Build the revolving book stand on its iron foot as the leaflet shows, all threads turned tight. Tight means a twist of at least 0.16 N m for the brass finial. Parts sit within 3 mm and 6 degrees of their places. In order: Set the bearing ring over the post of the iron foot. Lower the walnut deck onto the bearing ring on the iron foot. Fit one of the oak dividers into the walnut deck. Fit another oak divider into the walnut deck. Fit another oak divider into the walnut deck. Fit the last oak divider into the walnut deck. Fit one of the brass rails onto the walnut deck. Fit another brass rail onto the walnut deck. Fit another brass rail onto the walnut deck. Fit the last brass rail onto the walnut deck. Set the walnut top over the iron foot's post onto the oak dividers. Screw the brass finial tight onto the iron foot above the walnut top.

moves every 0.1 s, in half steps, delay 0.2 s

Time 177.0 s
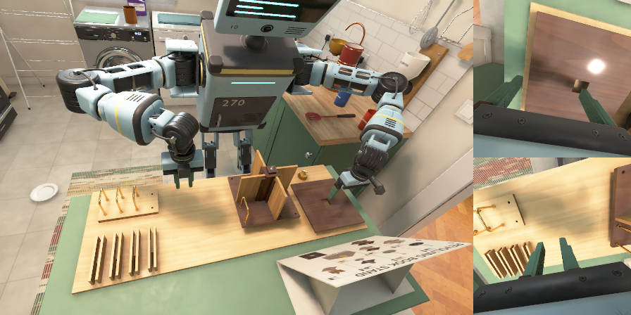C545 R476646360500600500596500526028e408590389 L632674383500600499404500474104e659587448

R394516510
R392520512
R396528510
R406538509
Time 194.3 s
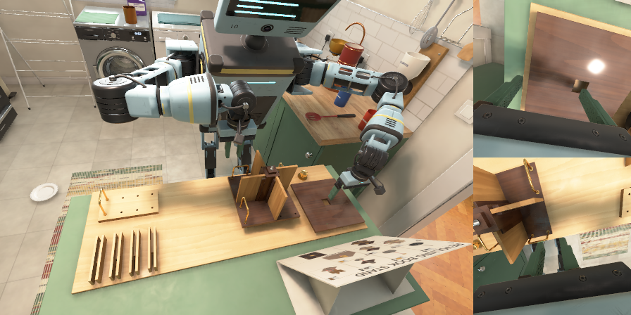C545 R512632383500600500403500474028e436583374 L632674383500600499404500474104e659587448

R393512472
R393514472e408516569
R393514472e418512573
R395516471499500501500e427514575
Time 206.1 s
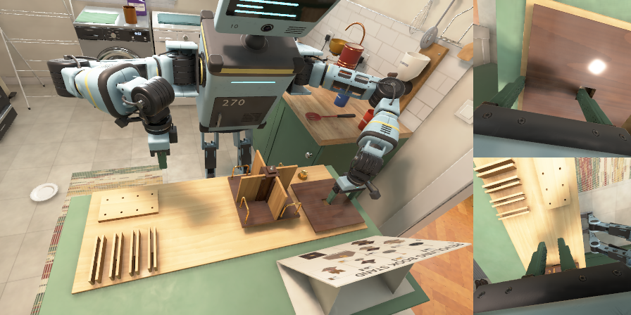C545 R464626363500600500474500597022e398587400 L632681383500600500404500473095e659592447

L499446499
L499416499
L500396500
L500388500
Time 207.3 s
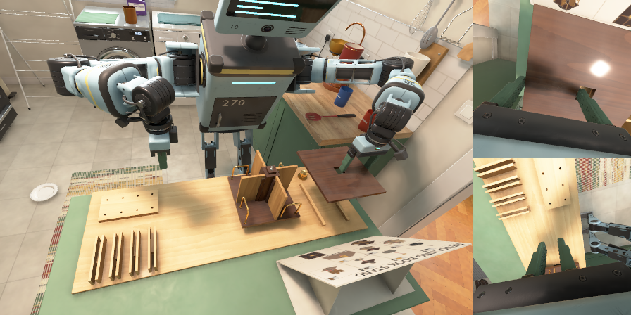C545 R464626363500600500474500597022e398586400 L621631383500600500404500473095e657573452

L395474495
L394478496
L391484496
L390490495e440476446
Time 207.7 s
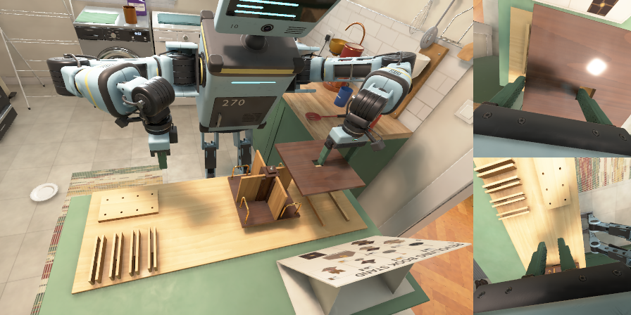C545 R464626363500600500474500597022e398586400 L598625381500600500404500473095e649565441

L393496495e435480446
L398514495e438490449
L411532496e443504452
R500500500 L446534499e465508469
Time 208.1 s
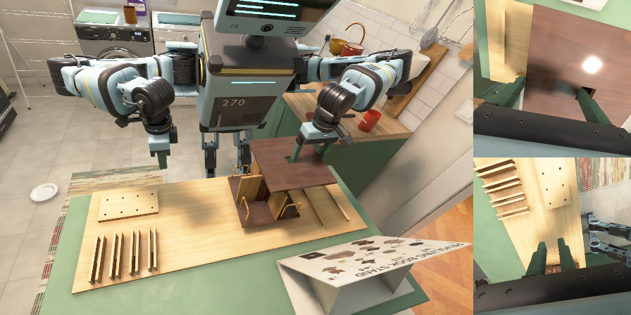C545 R464626363500600500474500597022e398586400 L574624380500600500404500473095e636561429

L483530500
L500516500
hold
hold
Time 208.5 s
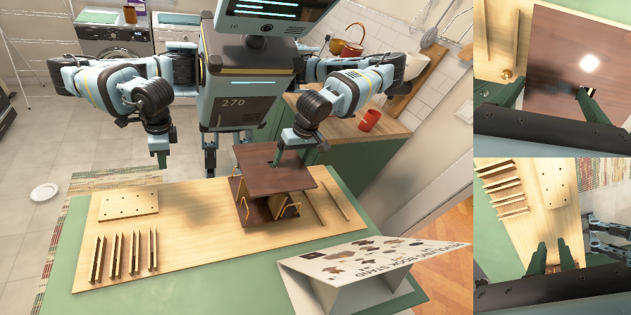C545 R464626363500600500474500597022e398586400 L564631380500600500404500474095e627562422

hold
L501500499
L501504499
L500508500
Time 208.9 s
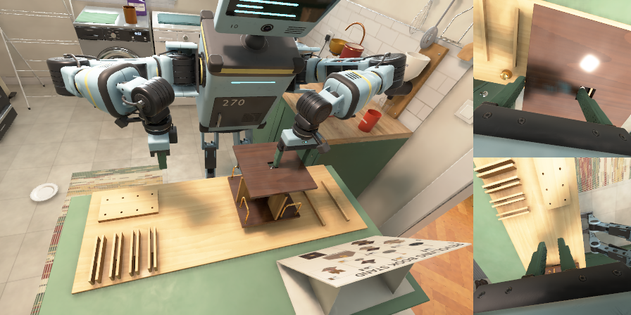C545 R464626363500600500474500597022e398586400 L564631380500600500404500474095e627562422

L499510499
L500508497
hold
L501500501
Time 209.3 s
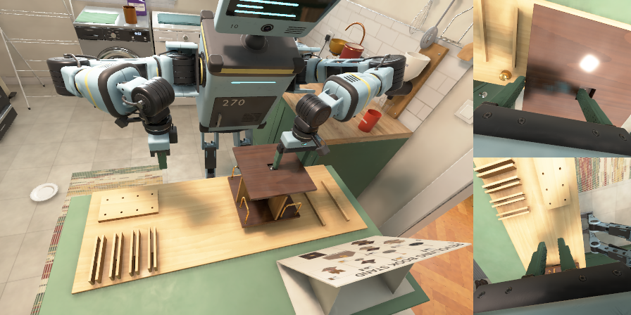C545 R464626363500600500474500597022e398586400 L564634379500600500404500474095e627563421

L501500501499498501500
L500500503
hold
L499500501
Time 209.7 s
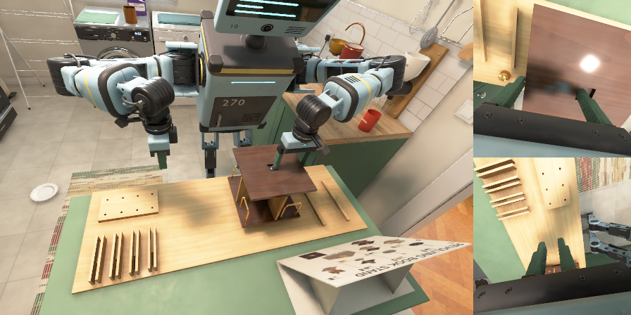C545 R464626363500600500474500597022e398586400 L565634380499600499404499473095e628564421

L497500500
hold
L497500497
L500500497
L501502499
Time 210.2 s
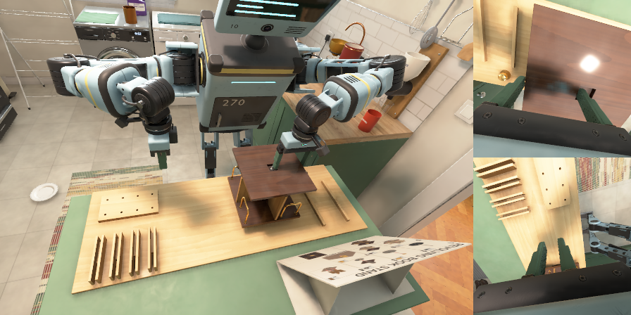C545 R464626363500600500474500597022e398586400 L564634380499600499404499473095e628564421

L501506499
L501508501
L501508501500500500500
hold
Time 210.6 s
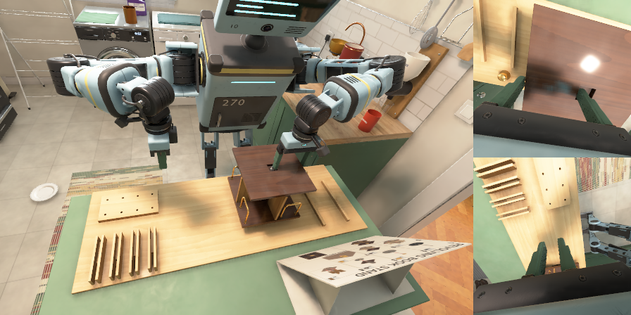C545 R464626363500600500474500597022e398586400 L564634379499600499404498473095e628564421

hold
R500500500 L501498501
L501490501
L500488500
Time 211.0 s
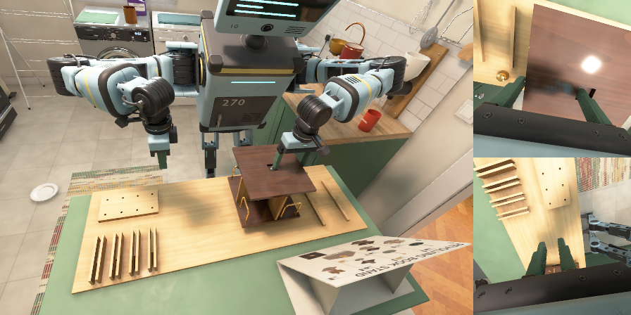C545 R464626363500600500474500597022e398586400 L564634379497600499404497473095e629564422

hold
hold
hold
L499502499
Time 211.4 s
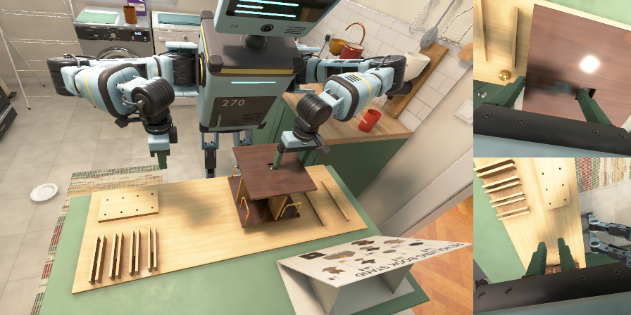C545 R464626363500600500474500597022e398586400 L565633380499600500404499473095e628564421

L500504500
L500504503
L500502503
hold
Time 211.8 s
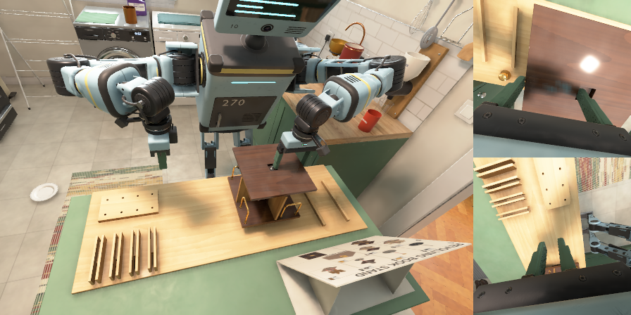C545 R464626363500600500474500597022e398586400 L565634380499600500404499473095e628564421

L497500500
hold
L497500497
hold
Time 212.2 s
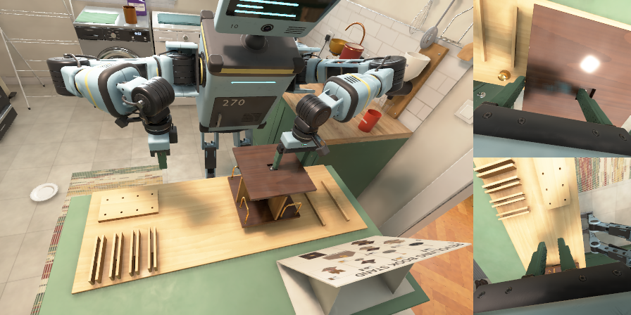C545 R464626363500600500474500597022e398586400 L564634380499600499404499473095e628564421

L501498499
hold
L503498500
L501500501
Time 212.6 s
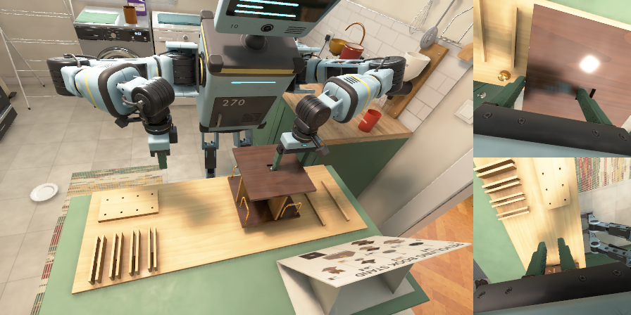C545 R464626363500600500474500597022e398586400 L564634379499600500404499473095e628564421

L500500503
L499502501
L500506500
hold
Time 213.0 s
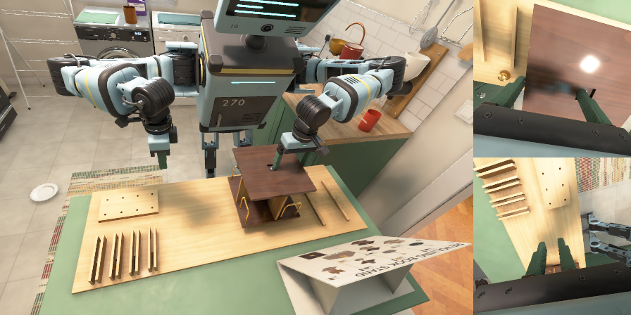C545 R464626363500600500474500597022e398586400 L565634380499600499404499473095e628564421

hold
hold
L499500499500500500510
L499500499500500500503
L500486500
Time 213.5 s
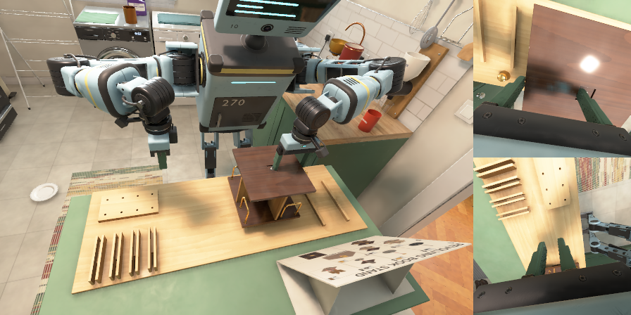C545 R464626363500600500474500597022e398586400 L565635380499600500404499473095e628565421

L499464501e498478510
L501452501500492500500
L503456503500478500500
L508472509500468500500
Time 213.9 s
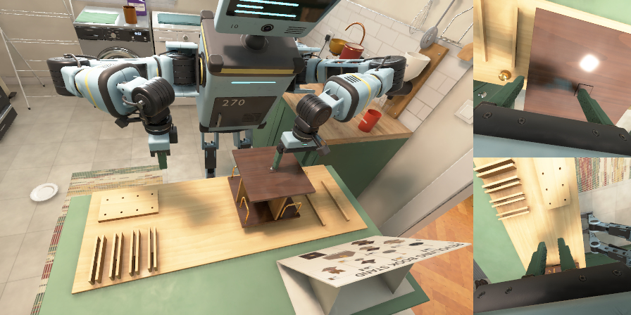C545 R464626363500600500474500597022e398586400 L565632380499600500404499473098e628563422

L515484513500466500500
L522492520500464500460
L528500526500462500460e523486527
L532506530500462500460e528488532
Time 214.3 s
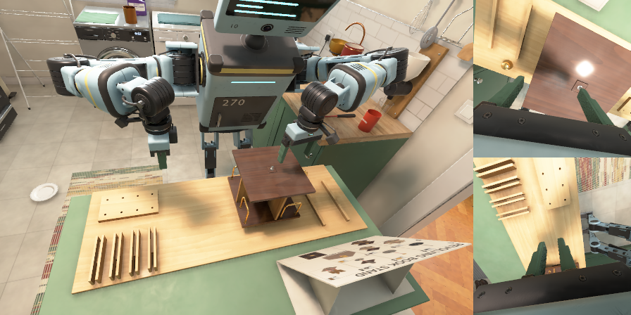C545 R464626363500600500474500597022e398586400 L566625381499600500411499454098e629559425

L536512535500464500471e532494533
L540520539500464500500
L541524541500464500500
L543530542501464499500
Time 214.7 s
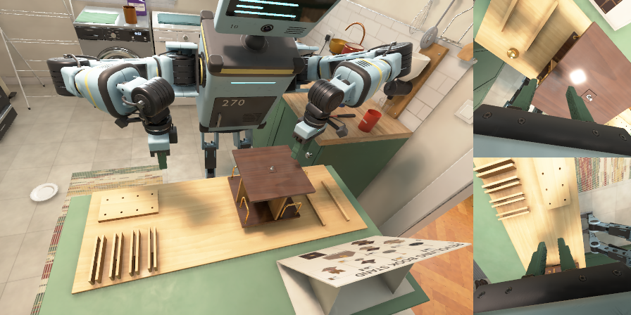C545 R463626363500600500474500597022e398586400 L573626388499600499428499431047e635557432

L543534542500464500500
L546538542500464500500e539514541
L546544542500462500500
L543548542500462500500e542540535
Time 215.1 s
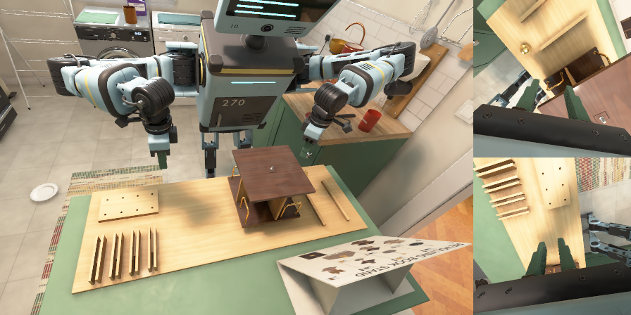C545 R464626363500600500474500597022e398586400 L582633397500600499450499414047e644559440

L541552541500464500500e544550535
L539556538500464500500e532540530
L536558535501464499500e530538529
L529560530500464500500e529554525
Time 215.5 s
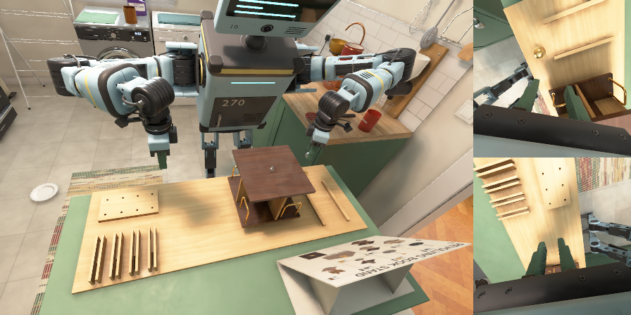C545 R464626363500600500474500597022e398586400 L592643406499600499476499403047e653566448

L525564526500464500500e524552519
L522568520500464500500e520552512
L517568515500464500500e515558510
L510564510500468500500e511548503
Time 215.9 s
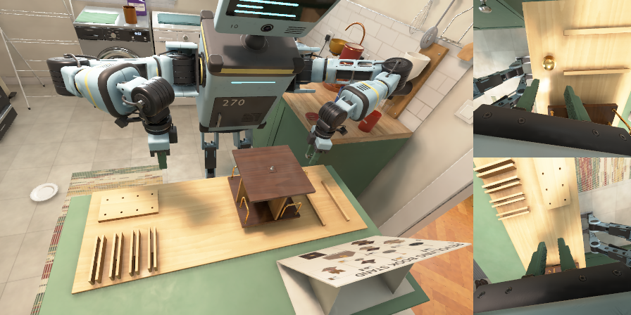C545 R464626363500600500474500597022e398586400 L599657413500600499504499400047e659576454

L504554504500480500500e502534493
L500536500500492500500
L499516499
hold
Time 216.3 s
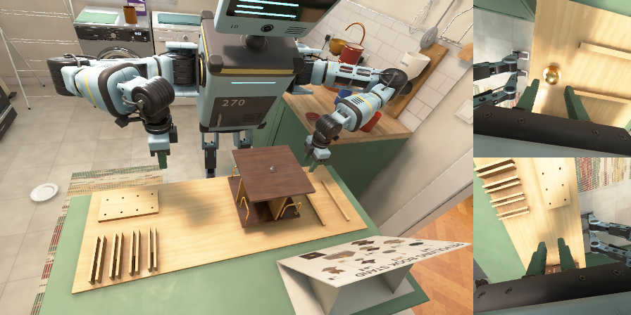C545 R464626363500600500474500597022e398586400 L601670415500600500526500403047e661586454

hold
hold
hold
L500528500e501530499
L501552501e502544496
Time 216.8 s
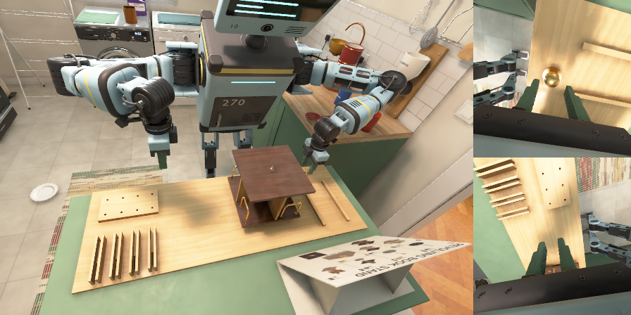C545 R464626363500600500474500597022e398586400 L601673415500600500527500404047e661587453

L503550503
L501532499
L499516499
hold
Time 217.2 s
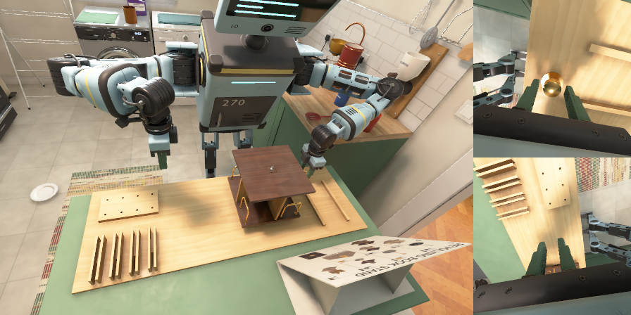C545 R464626363500600500474500597022e398586400 L602681415500600500527500404047e661594453

hold
L500500500500500500477
hold
hold
hold
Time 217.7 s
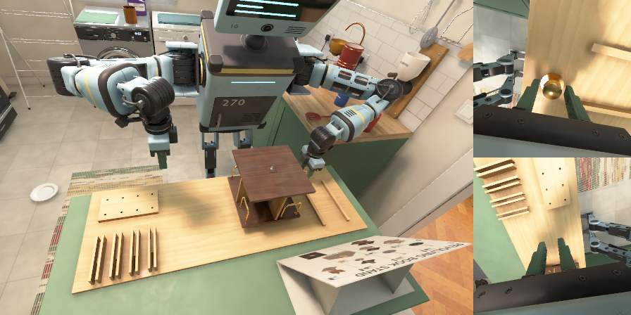C545 R464626363500600500474500597022e398586400 L601683415500600500527500404040e661595452

hold
L500498500500500500491
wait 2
L500500500
L500496500
L500472500
L501442499500496500500
L497422497500484500500
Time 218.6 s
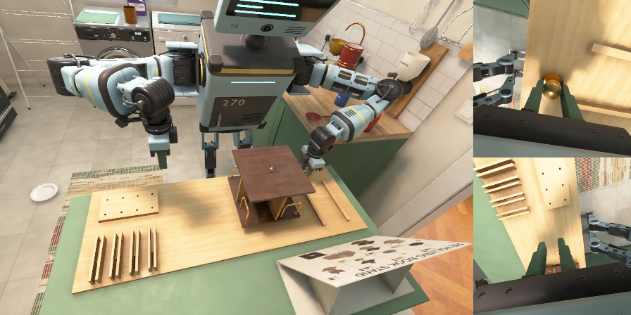C545 R464626363500600500474500597022e398586400 L601682415500600500527500404031e661595452

L493414496500472500500e501462513
L487416493500466500500e496456501
L483418485500464500500
L475424482501462499500
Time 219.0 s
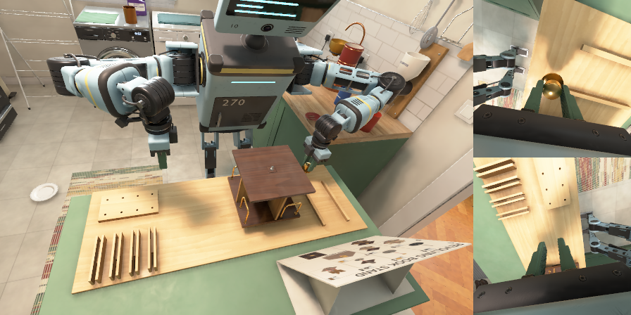C545 R464626363500600500474500597022e398585400 L601667415500600499537500407031e662588456

L468420475501462499500
L462430472501462499500
L458432468500462500500e468452461
L456436465500462500500e463452458
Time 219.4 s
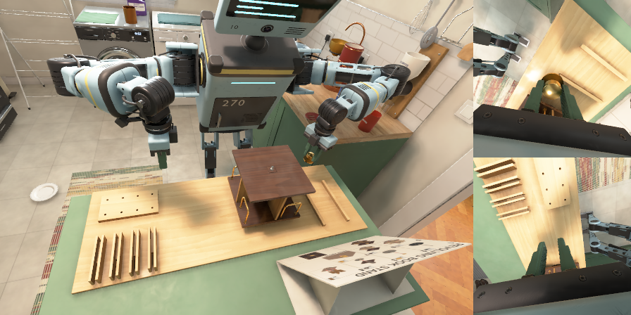C545 R464626363500600500474500597022e398586400 L596650411500600500562500421031e659579452

L453440462500462500500e457456455
L449446461500462500500e454458455
L447450459499462501500
L447452459499462501500
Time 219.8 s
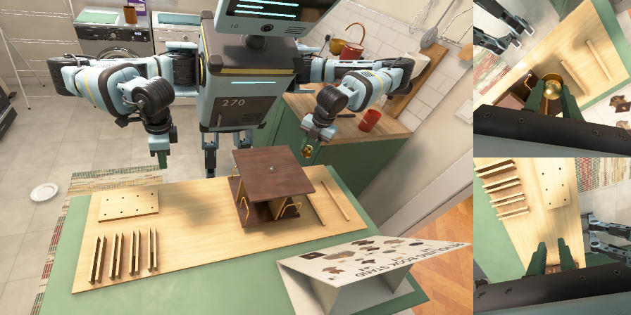C545 R464626363500600500474500597022e398586400 L586635403500600500582500443031e651569442

L444458459500462500500
L444464459500462500500
L447468459499462499500
L449474461499462499500e444470470
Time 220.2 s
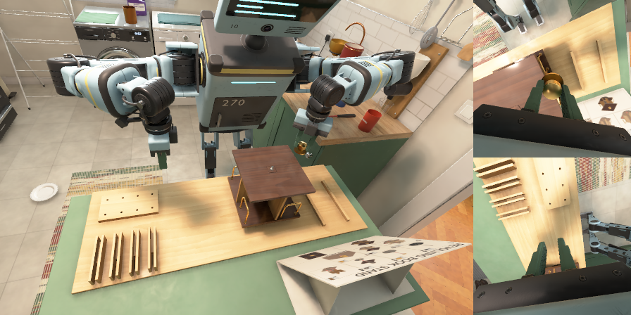C545 R464626363500600500474500597022e398586400 L574625395500600501595500469031e640562433

L450480462499462501500
L451486463499462501500
L456492465500462500500
L461498468500462500500
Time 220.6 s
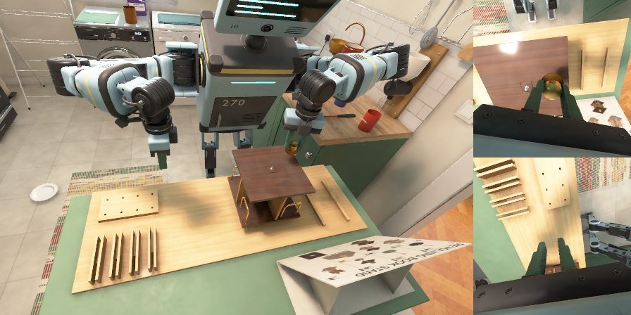C545 R464626363500600500474500597022e398586400 L563619386500600500600500498031e628556426

L465504472499462501500
L471510478499462501500
L476516484500464500500
L482524487500462500500
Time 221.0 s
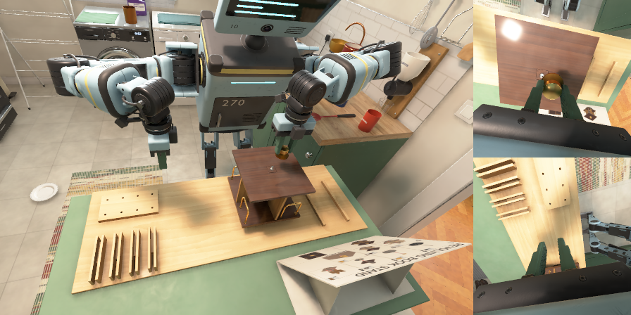C545 R464626363500600500474500597022e398586400 L554619379499600500596501527031e618555421

L489530491499464499500
L493532496499478499500
L499528499500490500500
L500516500
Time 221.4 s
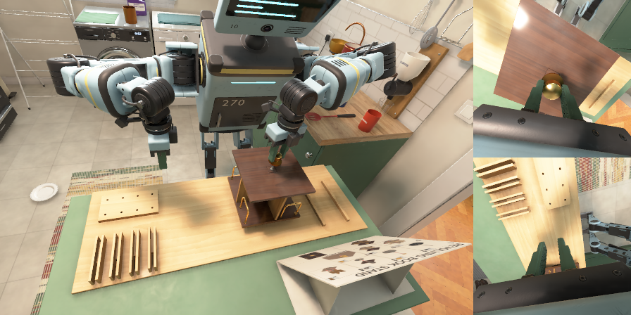C545 R464626363500600500474500597022e398586400 L550624376500600500585500553031e613555418

hold
L501500501
hold
L500500500
L500502500
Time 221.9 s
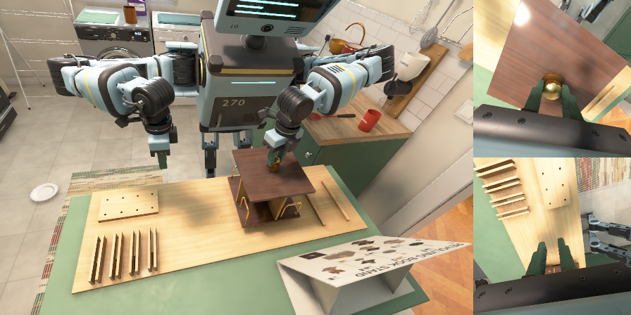C545 R464626363500600500474500597022e398586400 L549628376500600500583500556031e612557417

L500506500
L500508500
L500510500
L500512500e497498500
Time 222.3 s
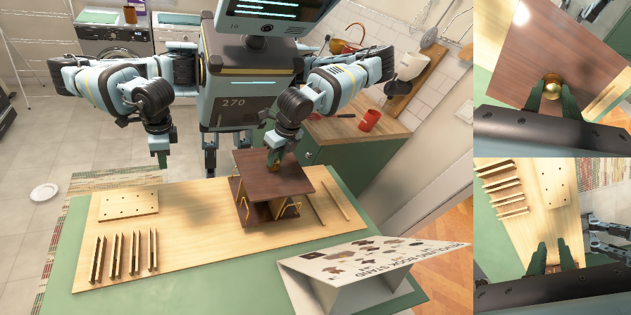C545 R464626363500600500474500597022e398586400 L549629376500600500583500556031e613557417

L500510500
L500504500
hold
hold
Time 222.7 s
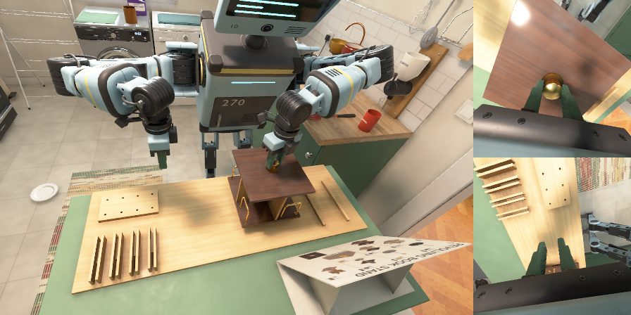C545 R463626363500600500474500597022e398586400 L549631376499600500583500556031e612557416

L500502500500542500500
L500502500500584500500
L500502500500600500500
L500502500500602500500
L500502500500602500500e510524493
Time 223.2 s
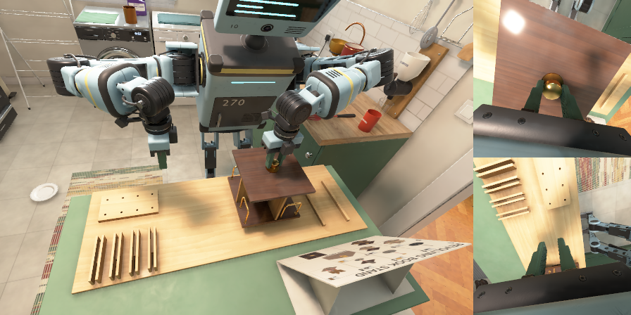C545 R464626363500600500474500597022e398586400 L549631376500600500596500529031e613560415

L500502500500602500500
L500502500500602500500
L499502499500602500500e507518496
L499500499500602500500
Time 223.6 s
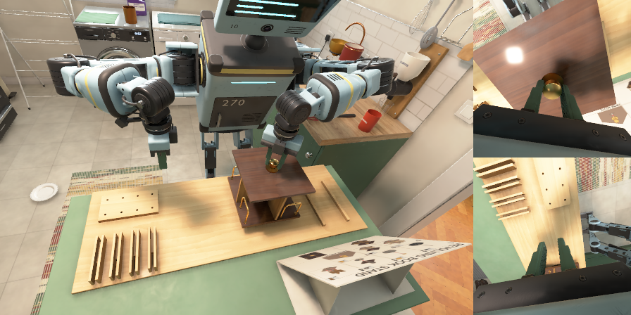C545 R464626363500600500474500597022e398586400 L549631376500600500589500455031e615565414

L499500499500602500500
L499500499501602501500
L499500499501600501500e504518496
L499500499500600500500
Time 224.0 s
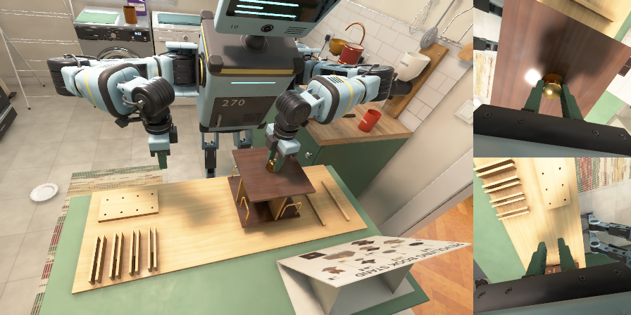C545 R464626363500600500474500597022e398586400 L549631376500600499532500405031e616569413

L499500499500602500500
L500500497501602501500e502516496
L500500497501602501500
L500500497500600500500
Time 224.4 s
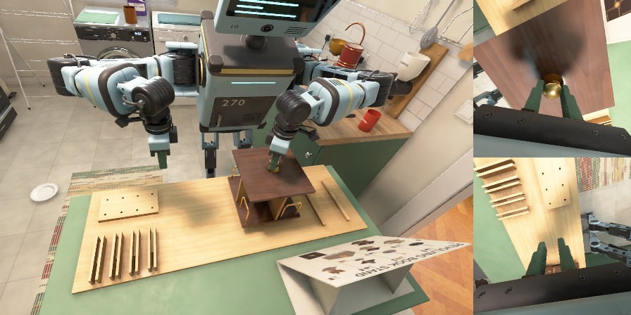C545 R464626363500600500474500597022e398586400 L549631376500600499458499409031e617573412

L499500499500600500500
L499500499500602500500e501508499
L499500499500602500500
L499500499500602500500
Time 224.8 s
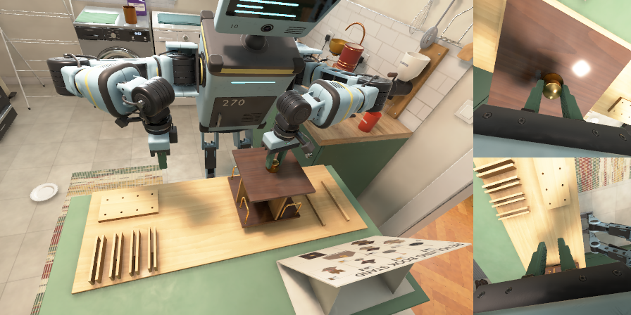C545 R464626363500600500474500597022e398586400 L549631376499600500407499463031e618577411

L499500499500602500500
L499500499500600500500
L499498499500594500500
L499498499499560501500e500500500
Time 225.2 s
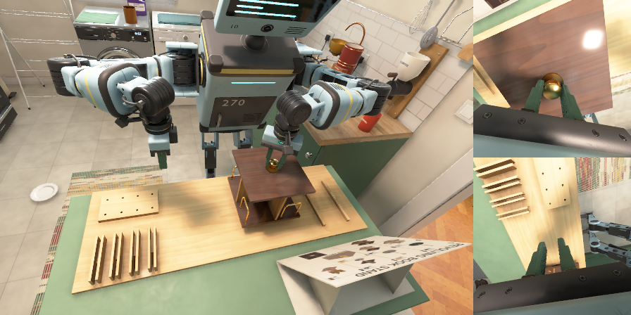C545 R464626363500600500474500597022e398586400 L549631376499600500408499538031e618580410

hold
hold
L499498499500500500500
hold
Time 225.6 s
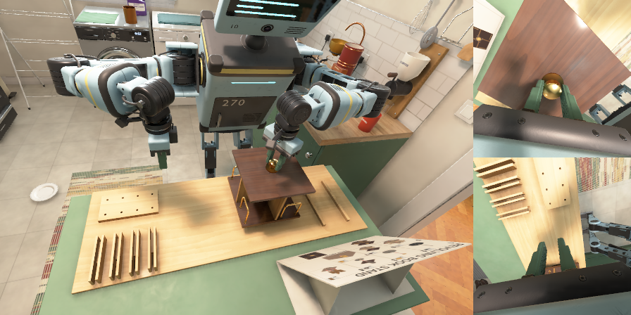C545 R464626363500600500474500597022e398586400 L550631376499600500434500575031e618581410

L499500499500500500510
hold
hold
hold
L500500500500492500500
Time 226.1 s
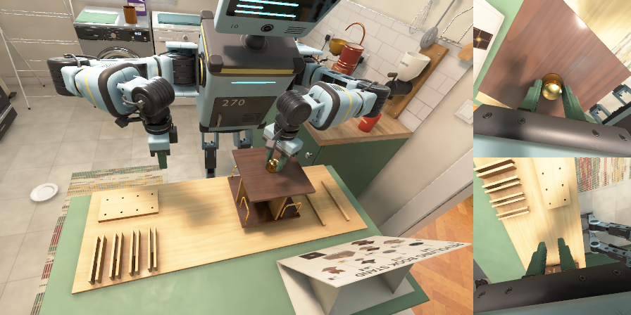C545 R464626363500600500474500597022e398586400 L549631376499600500434500575041e618581410

L500500500500454500500
L500500500500412500500
L500500500500392500500
L500500500500390500500e501484504
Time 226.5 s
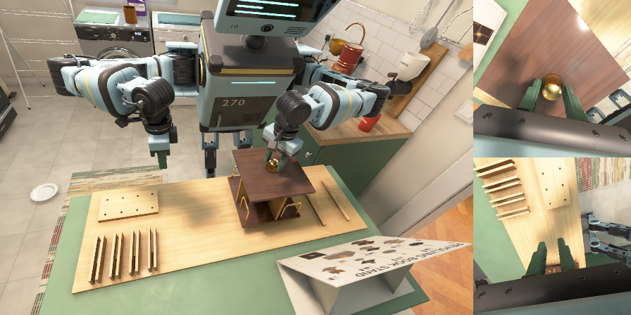C545 R464626363500600500474500597022e398586400 L549631375499600500424500565041e618581410

L500500500500392500500
L500500500500390500500
L500500500500390500500
L500500500500390500500e500478506
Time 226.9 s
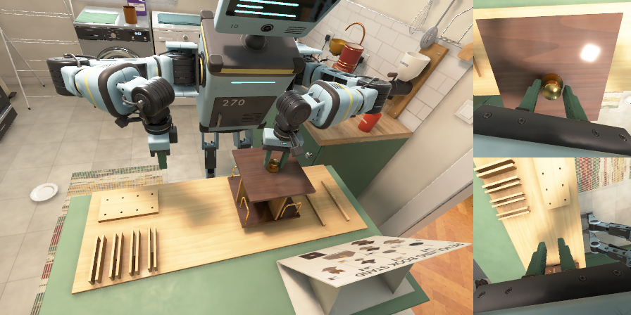C545 R464626363500600500474500597022e398586400 L549631375499600500401499489041e618578411

L500500500500390500500
L500498500500390500500
L500498500500390500500
L503500500500390500500
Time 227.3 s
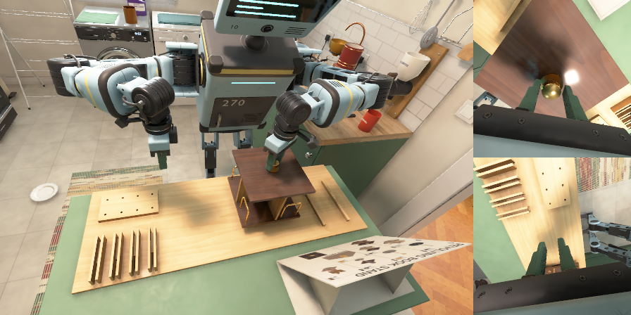C545 R464626363500600500474500597022e398586400 L549631375500600500433500425041e617574411

L500502500500390500500e498480504
L500500500500390500500
L500500500500390500500
L501502501500390500500e496478507
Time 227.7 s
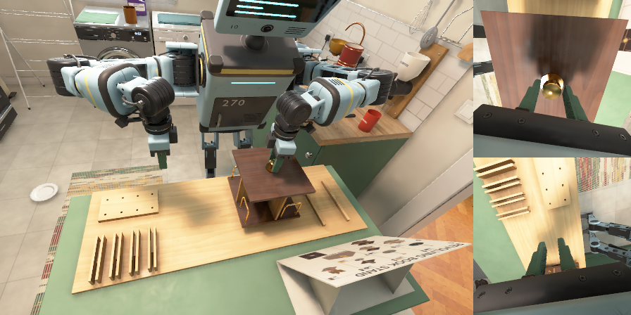C545 R464626363500600500474500597022e398586400 L549631375500600500520500402041e617571412

L500498500500390500500
L500500500500390500500
L500500500499390499500e490474507
L500500500500390500500
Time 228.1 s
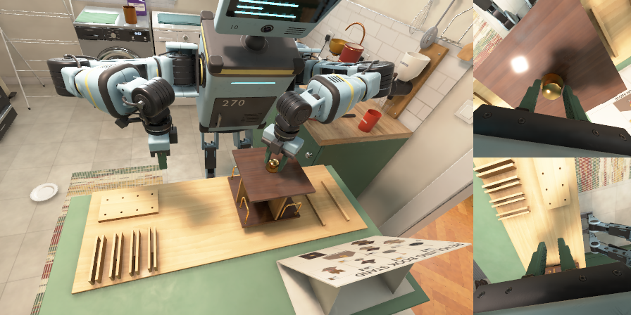C545 R464626363500600500474500597022e398586400 L549631376499600500586501449041e616566414

L500500500500390500500e486470508
L500500500500398500500
L500498500500436500500
L500500500500478500500
